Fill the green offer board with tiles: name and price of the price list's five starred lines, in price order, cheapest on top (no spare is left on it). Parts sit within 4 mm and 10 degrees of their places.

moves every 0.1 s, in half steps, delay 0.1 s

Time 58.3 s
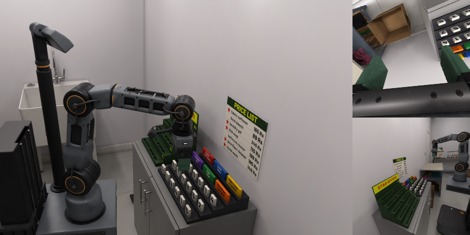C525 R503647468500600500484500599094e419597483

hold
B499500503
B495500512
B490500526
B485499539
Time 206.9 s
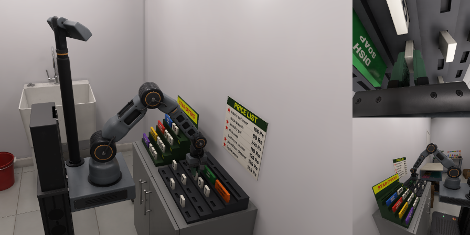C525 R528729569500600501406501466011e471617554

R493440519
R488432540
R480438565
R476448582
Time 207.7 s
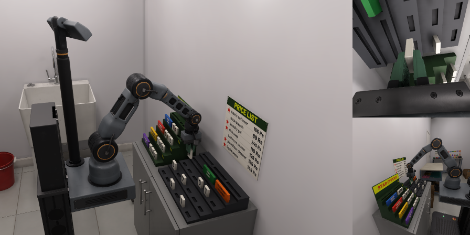C525 R520707595501600500406501466011e457610562

R473462593
R473464593
R473466593
R473470593
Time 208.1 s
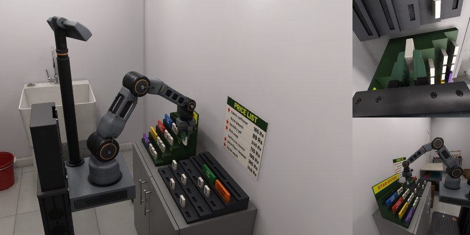C525 R514699615501600500406501466011e454611569

R475486589
R480504577
R488522547
R496530520
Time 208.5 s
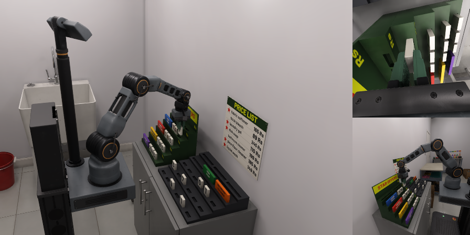C525 R508698634500600500406500466011e454615577

R498522504
hold
hold
hold
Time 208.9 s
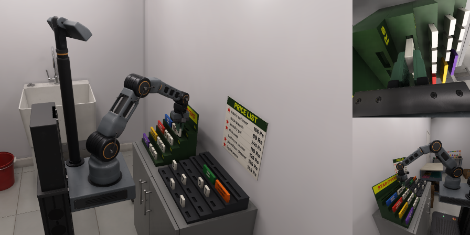C525 R508701635500600501406500466011e454616578

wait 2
R500502500
R500506500
R499508498
R500510497
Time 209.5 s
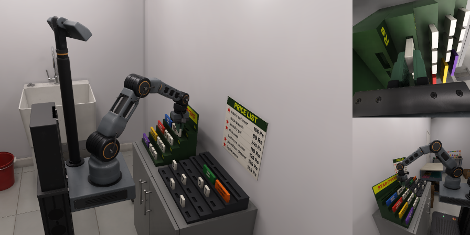C525 R508702635500600501406501466011e455616578

R502512499
R500512500
R500512500
R500512500
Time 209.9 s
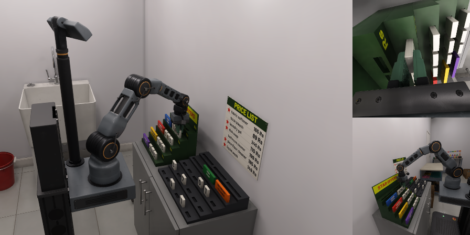C525 R508705635500600501406501466011e455617579

R500508500
R500504500
R500500500
hold
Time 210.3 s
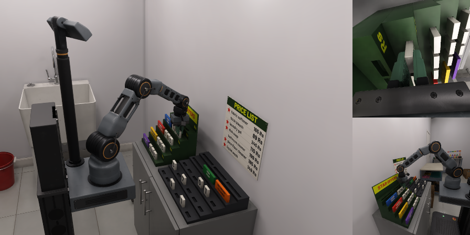C525 R508706635500600501406501466011e456617579

hold
R500500500500500500514
hold
hold
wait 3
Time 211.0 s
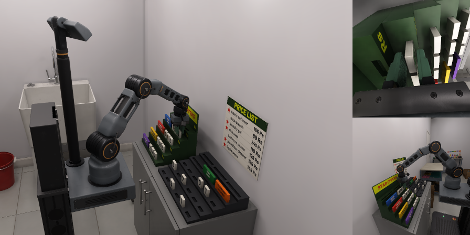C525 R508706635500600501406500466025e456617579

R500490500
R500472500
R507458486
R518454463
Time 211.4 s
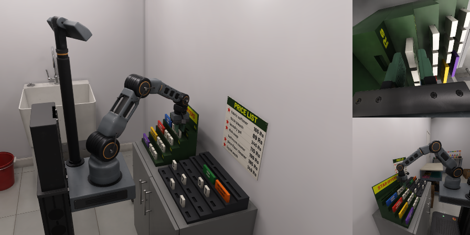C525 R509700632500600501406501466025e454615577

R531466438
R541488419
R547506408
R548514407
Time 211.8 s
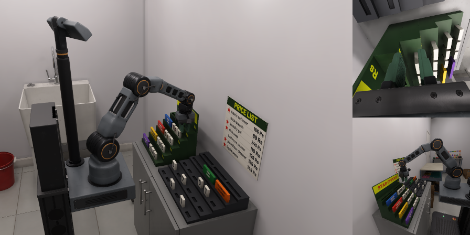C525 R517697617500600501406500466025e456612569

R547518408
R547520408
R547520408
R548518410
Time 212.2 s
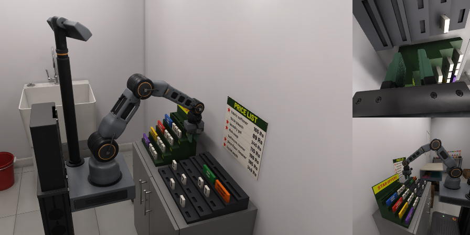C525 R528701597500600501406500466025e460612562

R548518410
R548520407
R547522408
R545524409
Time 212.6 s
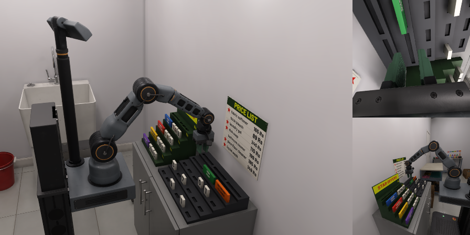C525 R540706574500600501406500466025e467615555

R545534415
R540548425
R529552445
R513546472
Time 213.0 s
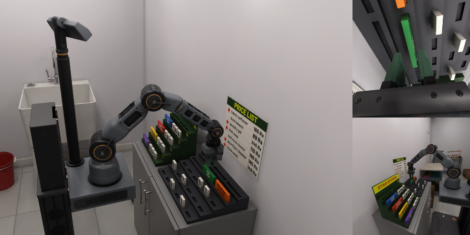C525 R547715561500600501406500466025e475621549

R503532492
hold
R500502500
hold
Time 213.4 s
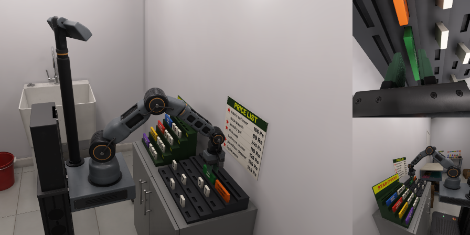C525 R548719559500600501406500466025e477623549

hold
R501514502
R501526502
R500530500
R500526500
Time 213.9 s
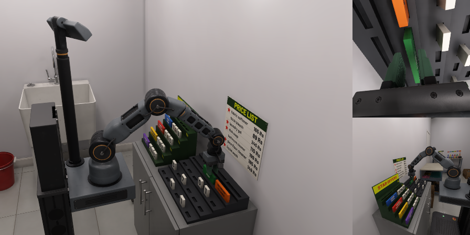C525 R548724560500600501406500466025e479625549

R500516500
hold
hold
R499498498500500500475
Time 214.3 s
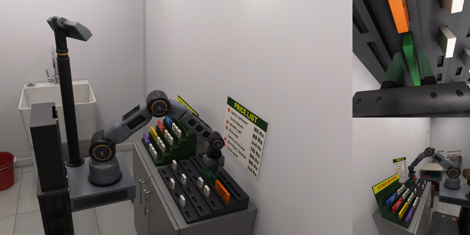C525 R548726559500600501406501466025e479626549

R500500500
R500500500
hold
hold
hold
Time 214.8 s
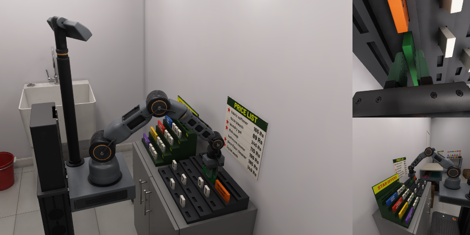C525 R548726559500600501406501466012e479626549

hold
hold
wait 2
R500480500
R498460504
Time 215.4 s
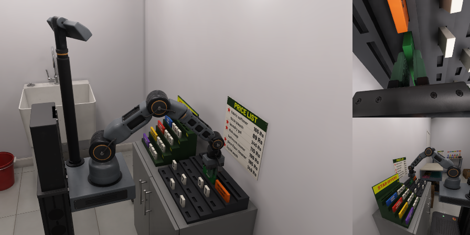C525 R548724559500600501406500466011e479625549

R492438518
R485426534
R478424554
R471430570502500499500
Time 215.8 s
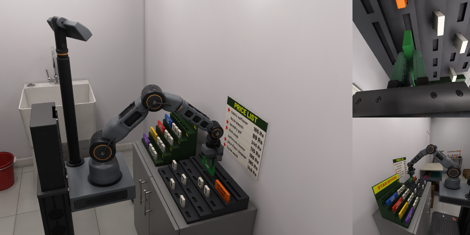C525 R544707569501600501406501466011e472618551

R469440580
R469446583502500499500
R468450587502500496500
R466452589502500496500
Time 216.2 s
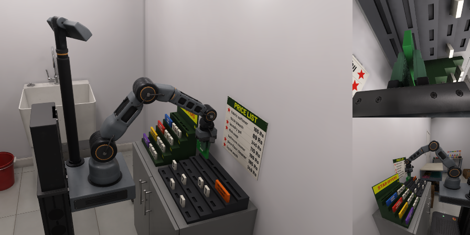C525 R538697585503600501406503467011e463612557

R466456589502500496500
R466460591502500496500
R465464590503500495500
R464466593
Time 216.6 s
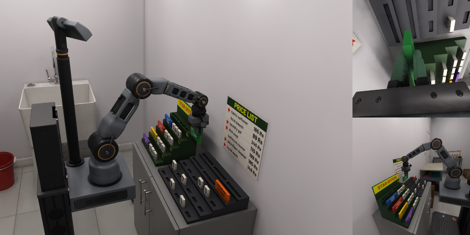C525 R530688605507600502406507467011e457610563

R466468594502500496500
R466474594503500495500
R463478597503500495500
R464480596502500496500
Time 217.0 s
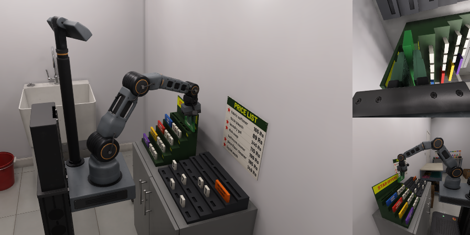C525 R520681629511599504406511467011e453611570

R464484596502500496500
R463488597505500496500
R461490598503500497500
R464496598502500496500
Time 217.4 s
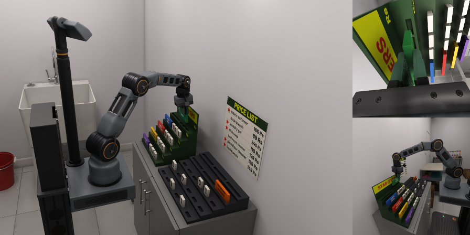C525 R512679650513599505407514467011e452616580

R465504600
R467512596
R472530589502500499500
R480546577
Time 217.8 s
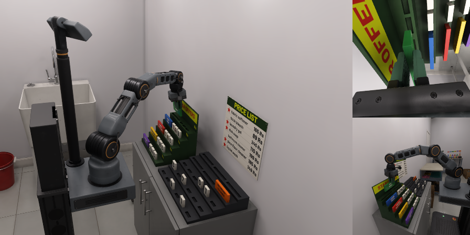C525 R505684670515599505407516467011e452628593

R491546548
R502540520
R503522503
hold
